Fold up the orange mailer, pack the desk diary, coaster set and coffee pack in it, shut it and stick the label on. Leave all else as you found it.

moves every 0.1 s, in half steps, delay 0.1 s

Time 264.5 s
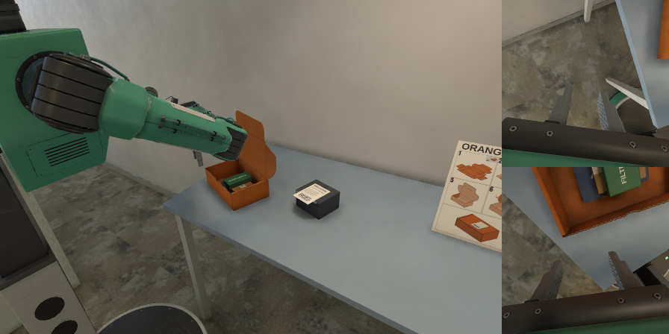C529 R435645522500600501536500407065e478585438 L400636571524597509536500407037e297586538

hold
hold
R540486475510478497492 L543484496498526496503
R578474454521456492500 L585468495495550490500
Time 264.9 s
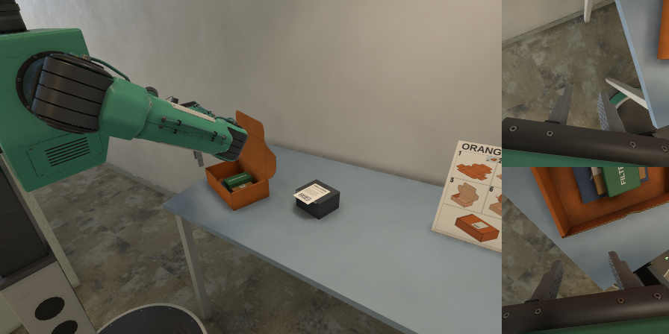C529 R436645522500600501536501407065e478585438 L400636571524597510536500407037e297586538

R597468444525448492500 L605458497495558490500
R593462446525446492492e590466403 L602456499495560490500
R587456447525448492500e583460401 L598454500495560488500
R581452449525448492492e575458394 L596456502495562488500
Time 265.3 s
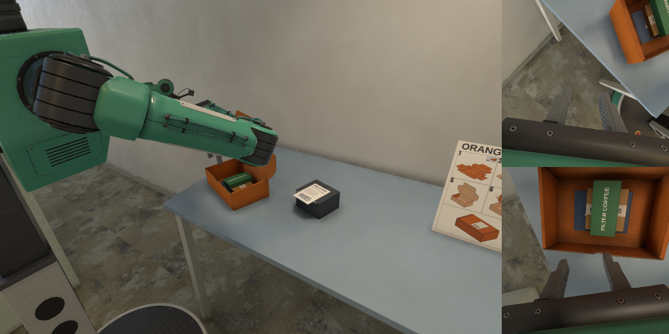C529 R457637510502598522572514432049e498580419 L424627571533594491488495401040e315587543

R581450449525448492500e565456391 L598458500495562488500
R583446449525448492500 L601462494495560488500
R585446449525446492500 L603472491497560488500
R584446451525446492500 L603482487497560488500
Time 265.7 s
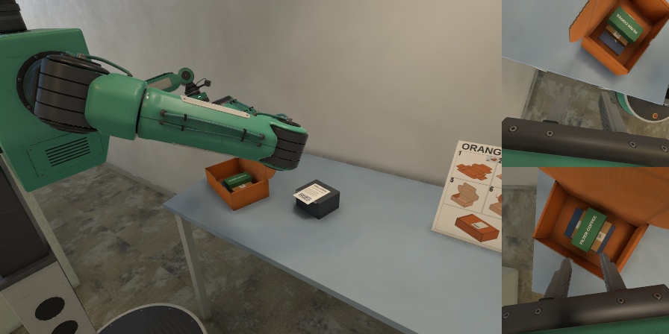C529 R475626499495592540593518469041e513571394 L446619571533590471444494418040e340584547

R586448453525446492500 L604492481497560490500
R586452457525448492500 L596502476497556490500
R590464461525448490500 L558504483499534492500
R593480468525448490500 L515500493
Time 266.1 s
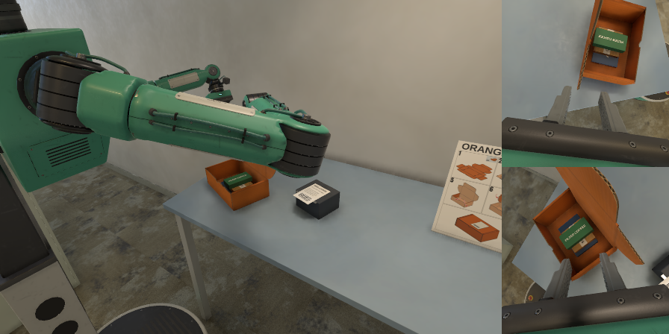C529 R493616490484584551599515506041e518561371 L466617567525587457416497446040e370575545

R586508481525448492500
R577532494525450492500
R548530500517468493500
R516512499506488497500
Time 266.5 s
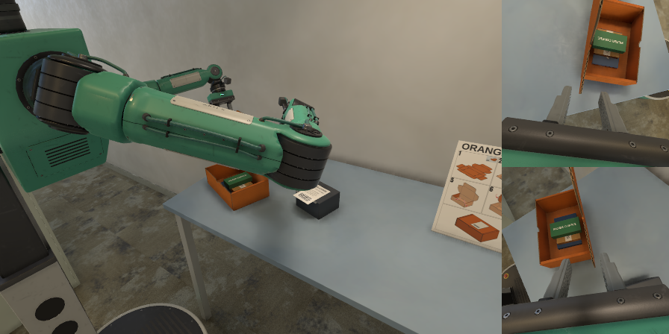C529 R514619486466574557588503548041e517562363 L468617567524587456413499450040e373574544

hold
L494496498500500500500
R496496500
hold
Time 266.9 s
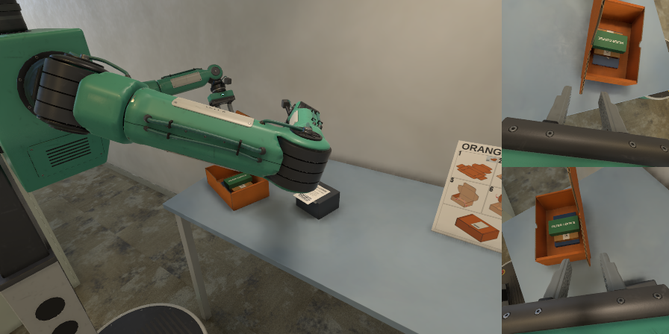C529 R515619486465574558586502550041e517563363 L468618567524587456413499450040e373575544

L498500502
L496500502
L494498501
hold
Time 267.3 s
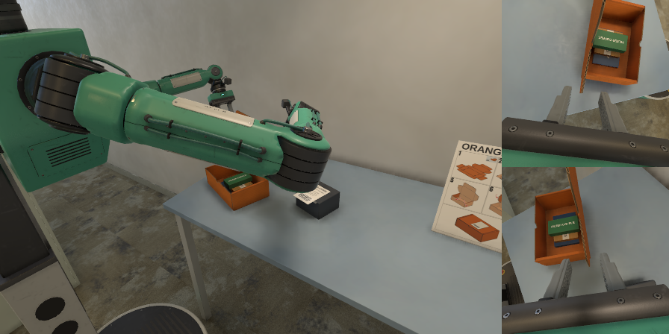C529 R515619486465574557586502550041e517563364 L468618567524587456413498450040e373574544

hold
hold
R491526509506500502495 L505526484500500500496
R484554519513500507500e487540517 L514554473
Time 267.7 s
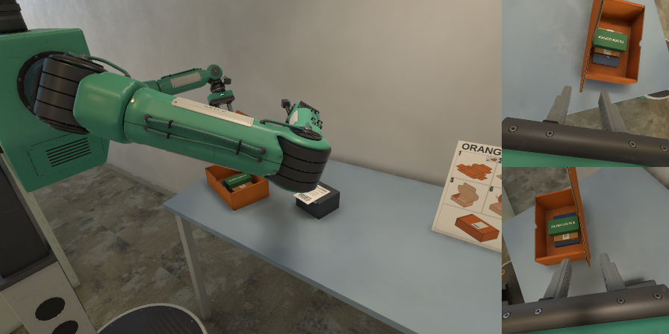C529 R515620486465573558586502550041e517563364 L468618567524587456413499450039e373574544

R482566523517500507500e482550519 L517568467500500498500
R484560521516502505464 L516560471502500498464
R487536513510502505500 L507534483
L499508492
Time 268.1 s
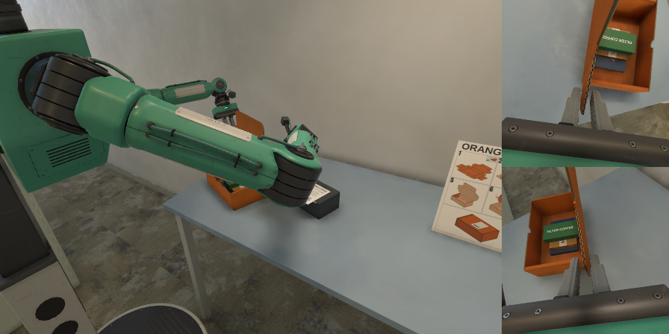C529 R512634491461565566587501550005e513573366 L472632561524587456413499450005e376580540

R496498500
R496498500500502498500 L496500498500496500500
R490500497500520498500 L491500493500480500500
R484500495500538496500 L485500489500462498500
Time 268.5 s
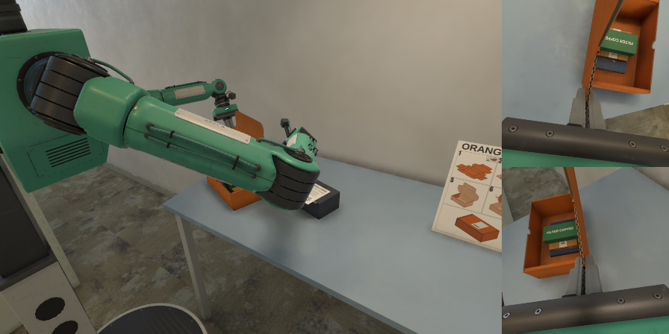C529 R511634491463564567588501547002e513574366 L472632561526587458415500447002e375581539

R478500494500542496500 L483500487500458498500
R480500494500540498500 L485500487500462498500
R482500496500536498500 L489500487500464498500
R482500498500534500500e481534488 L491500487500464498500
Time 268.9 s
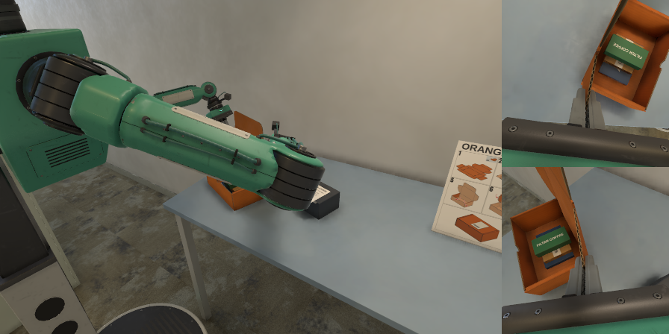C529 R508634490486564576598499519002e514570360 L469632558539586468434502424002e362589540

R480500500500534500500e465564485 L489500485500464498500
R478502500502538498500 L489500483500460498500
R478502502502544500500 L489500483498454500500
R479500506500548502500 L491498483498452502500
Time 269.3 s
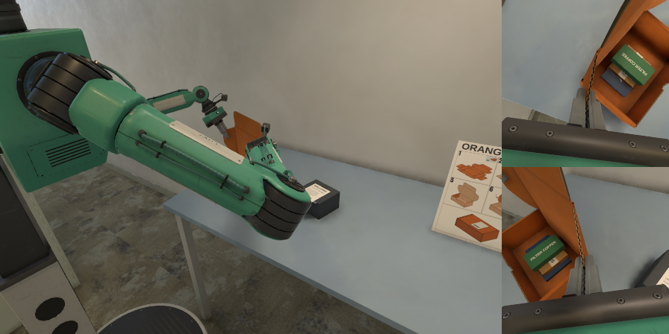C529 R504634489509563577599498490002e507582355 L467632555548586481460503408002e352595538

R481500508500548504500 L495498484498454502500
R483500509500546502500 L498498482498454502500e493516487
R483500509500546502500 L498498482498452502500
R483502511502546500500e445560554 L498500480500454498500
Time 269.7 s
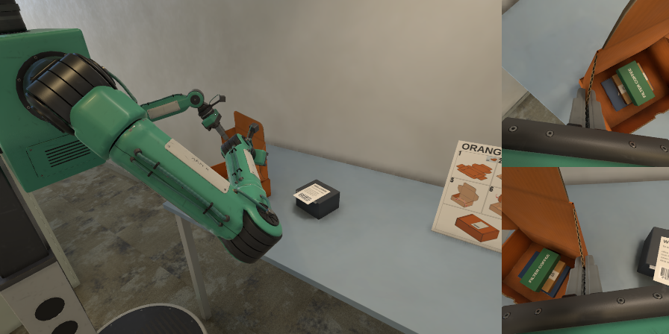C529 R500634491535563569589500455002e494600360 L466632551551586499496501400002e347600534

R483502509504548496500e441556557 L496500480500454496500
R481504506504548494500 L496500478501454494500
R479504506507546493500 L496502478503456490500
R479506506509546491500 L496504478503456488500
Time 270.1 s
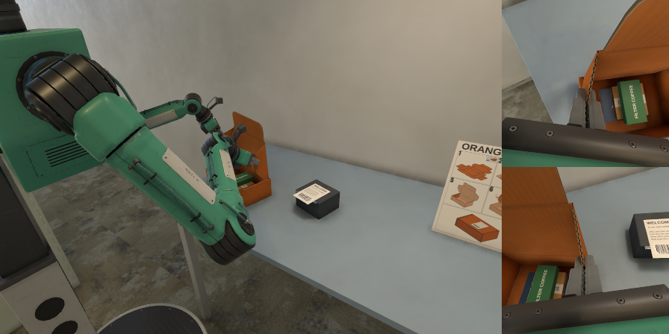C529 R496634493560560554567500426002e481613371 L466633547552584518531501405002e346606528

R480506504511546489500 L494506475503456484500
R478512500515540483500e442528543 L490512477506462476500
R474518494520530476500e454520522 L482516478511472469500
R473522488521516468500 L476524480517484465500
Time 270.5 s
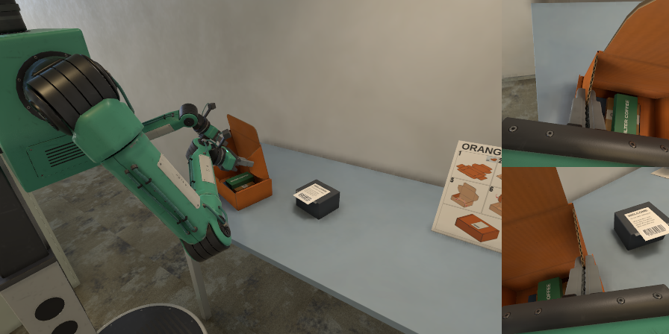C529 R491637494580546538541503409002e466621382 L465635542555574538558498419002e344615517

R473526482519506463500 L471528484521494462500
R476530480519500459500 L471532486523502460500
R480534480517496459500 L471534488525506462500
R485524485510496471500 L477526490518506475500
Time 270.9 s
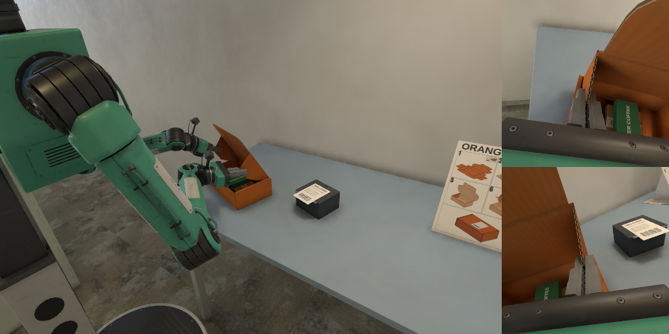C529 R485643491590515542541507409002e459624379 L459641539572548549559494420002e328622503

R495510492503500486500 L488512495
L496504500500500498500
L498502500
hold
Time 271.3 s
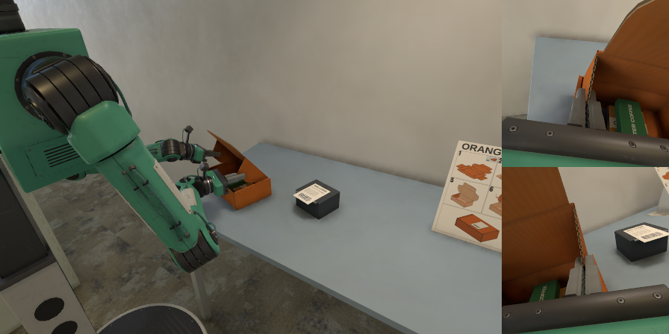C529 R484645490590505544544507410002e459624378 L457644538577539551557494418002e322624497

L498498498500500500500
hold
hold
hold
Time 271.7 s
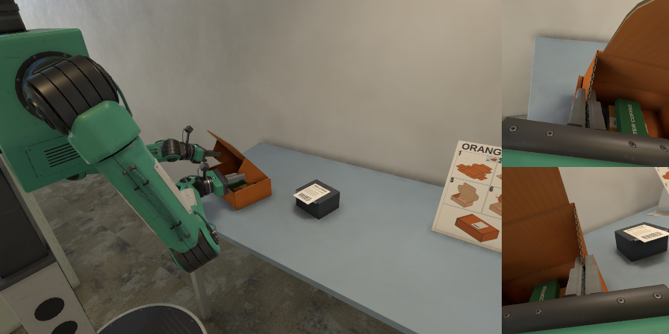C529 R484645490590505544544507410002e459624378 L457644538577539551557495418002e322624496

hold
L498498500500500498524
hold
hold
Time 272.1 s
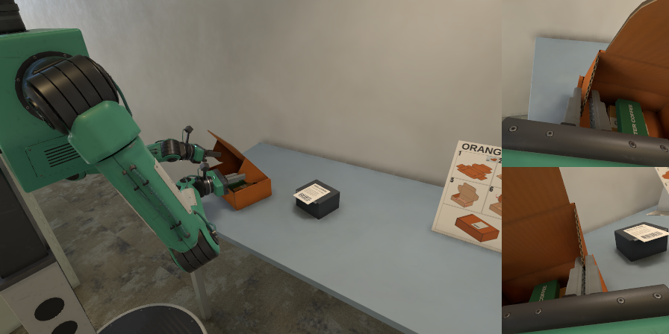C529 R484646490590506544543507410002e459624378 L457644538577539551557495418023e322624496

L500498498
L481488486498500502540
L447470467498502502540
L428448468503514510529
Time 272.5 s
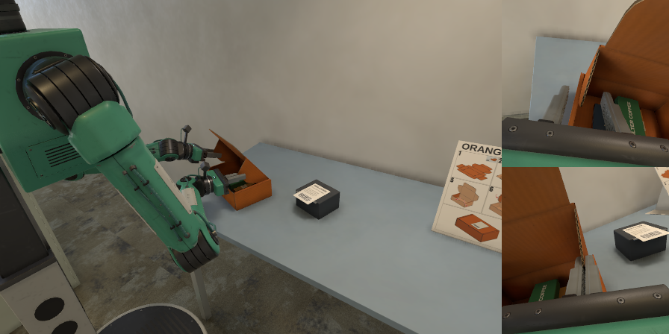C529 R484646490590507543543507410002e458624378 L454642536577540550557494418058e320624496

L435432486508532527500
L454422500509544537500
L472418502511548541500
L488416495510548543500
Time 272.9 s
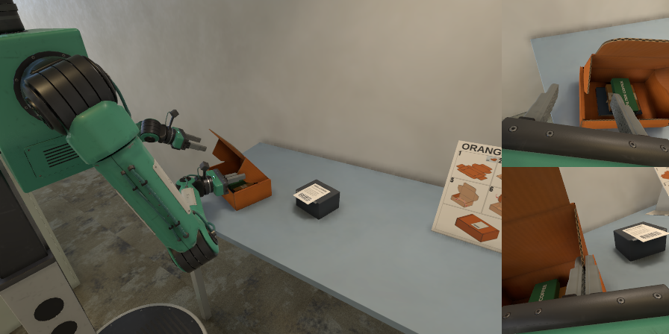C529 R484645490590506543543506410002e458624378 L442629533578550537539506408076e306610517

L505414488510550543500
L522418482511550541500
L536424477511550541500
L549434472510550543500
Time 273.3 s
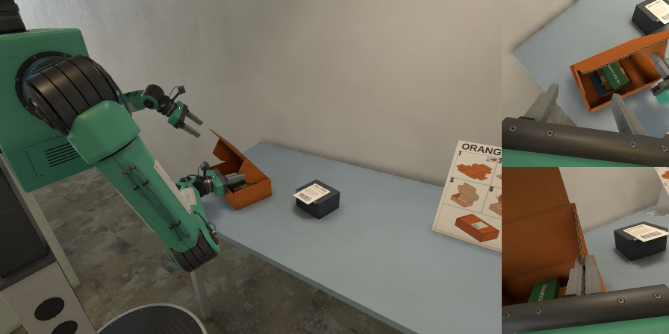C529 R484646490590506543543506410002e458624378 L443610531566574513494522403076e315588543

L561444467510548543500
L571456464511548541500
L577470462511548541500
L578486460511548541500
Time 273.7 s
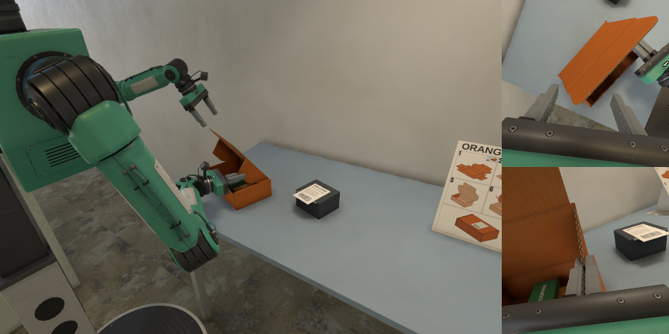C529 R484646490590507543543506410002e458624378 L457599524541591499452521415076e345576551

L578500460511548541500
L577514464511548539500
L573528466511546539500
L552552474510534529500
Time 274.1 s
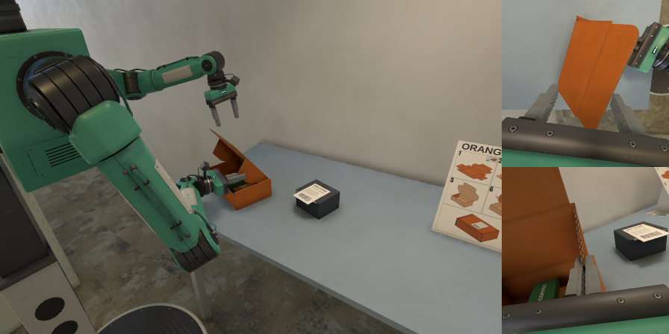C529 R484646490590507543543506410002e458624378 L473600517514599497423509437076e378566546

L525582486505516512500
L504576496
L496538502
R498496500502500498500
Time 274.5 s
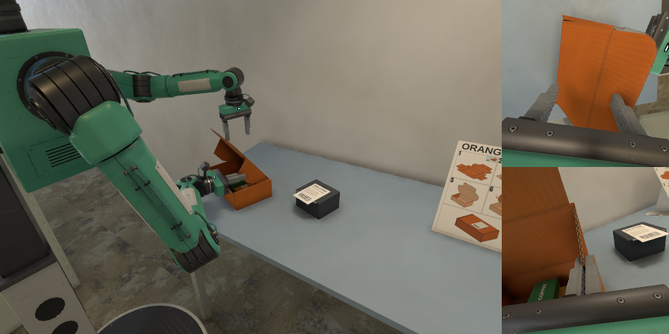C529 R484646490590506543543506410002e458624378 L481615514499600500413499450076e391567537

hold
hold
hold
hold
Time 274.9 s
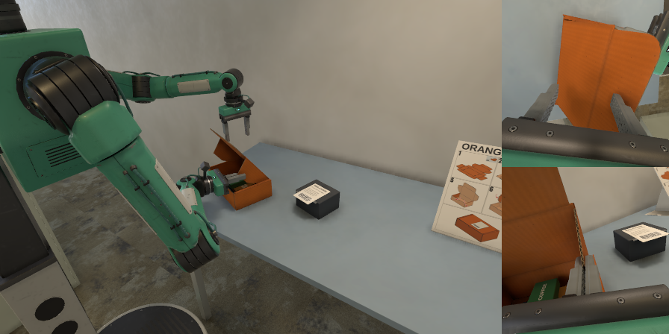C529 R484646490590506543543506410002e458624378 L481616514500600500413500450076e390568537

L500500496
hold
hold
hold
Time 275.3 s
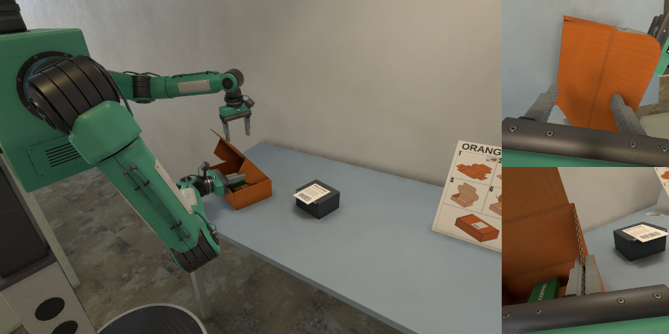C529 R484646490590506543543506410002e459624378 L481616514500600500413500450076e390568537

L487504493
L477512486500500500503
L475524486498500506503
L475532486493500511500
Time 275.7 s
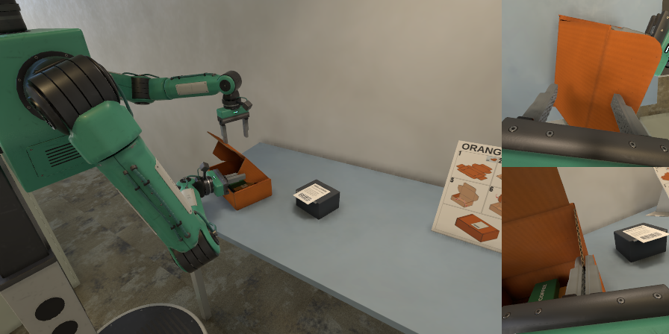C529 R484645490590505544543507410002e458624378 L478618512500600500413500450078e389569537

L473542486491500515500
L471548484491500517500e505516486
L479550488488502519500
L488548495490502519495
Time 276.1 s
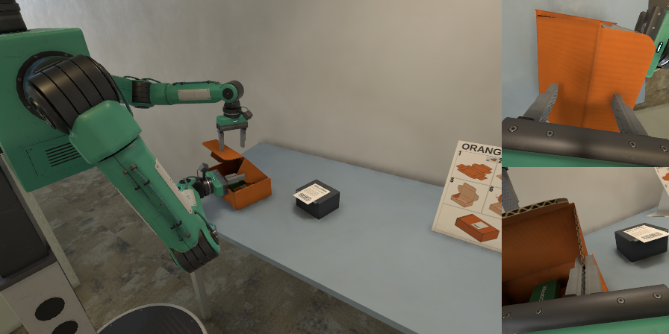C529 R484646490590504544544507410002e458624378 L474626509488599493415486450078e389572535

L496546500493500515500
L502538502497500508497
L502526502
L498516504502500496500
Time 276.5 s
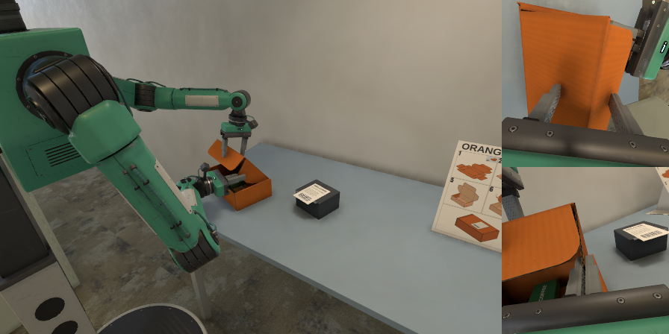C529 R484646490590506544543507410002e459624378 L475633509479597488416476451070e394574530

L496514502502500496500
hold
R500494500 L494510499
hold
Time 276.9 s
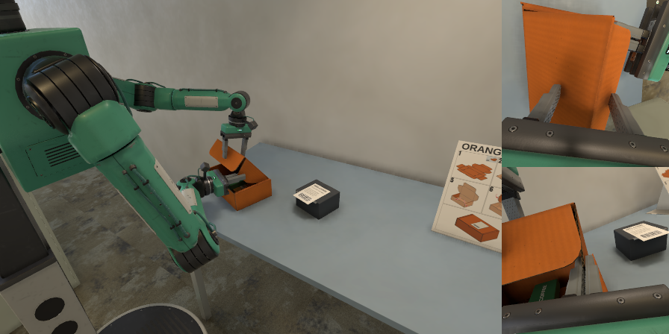C529 R484646490590506544543507410002e459624378 L475634510481597489416478451070e393575530

L494508499500500502516
L486504495493500513500
R500494500498502498524 L483498493488500523500
R500496498498500498500 L487496493491500517500
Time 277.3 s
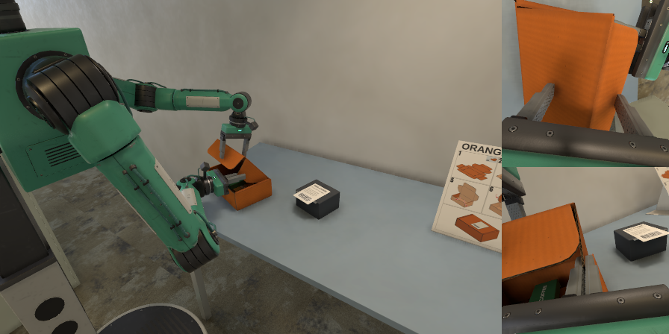C529 R484646490590506544543507410002e459624378 L474634510475596485417471452088e394575530

R496498496498498496500
R473500486498496498500
R452498476496496498500
R444496469
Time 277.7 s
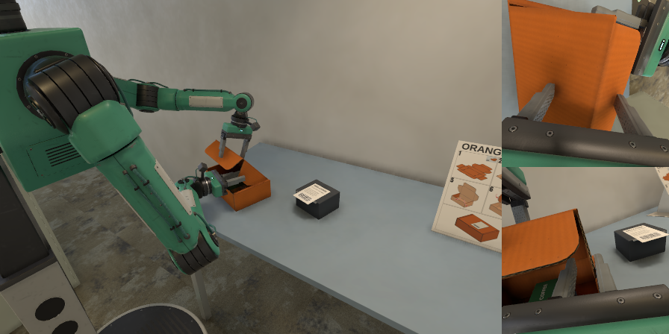C529 R483645489589505545545506411026e458624376 L473634509470594482419465453087e396575528

R450496470496496500494
R470504473491490507500
R490510475487486515500e525490460
R500512476484484519500
